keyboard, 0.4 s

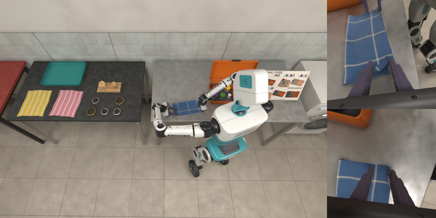R 360 1506 834, 15 98 16, 12 14 -98, 40. L 109 1503 798, 70 69 18, 11 14 -98, 40. Base. Camera 1530, -1 87 48, 100 1 0

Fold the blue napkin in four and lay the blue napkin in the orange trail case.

R> d1 r26 s7 q1 L> d4 r25 s9 e1 j1
